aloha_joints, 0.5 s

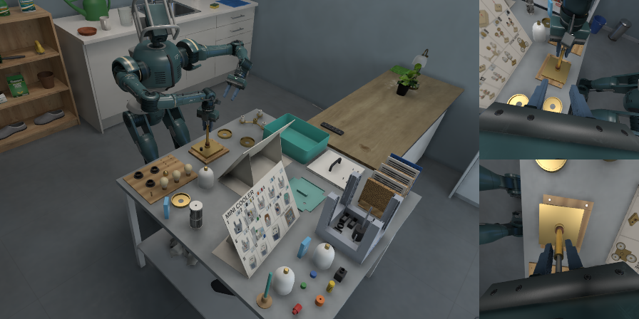R joints 90 15 -95 92 91 -85 147, 440 -3 155, -1 0 -100, 94 34 -1, 25. L joints 88 74 -84 116 -56 58 -47, 414 183 273, 12 -73 -67, -99 -16 0, 42. Torso joints 365. Base. Camera 1526 -1063 1193, -48 61 -63, 74 67 8
[1.539, 1.293, -1.459, 2.030, -0.969, 1.016, -0.813, 0.38, 1.576, 0.262, -1.663, 1.602, 1.583, -1.480, 2.559, 0.23, 0.365, 0.000, 0.000, 0.000]

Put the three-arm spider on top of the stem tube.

[1.547, 1.317, -1.587, 1.892, -1.177, 1.202, -0.912, 0.38, 1.645, 0.271, -1.608, 1.607, 1.653, -1.556, 2.555, 0.41, 0.366, 0.000, 0.000, 0.000]
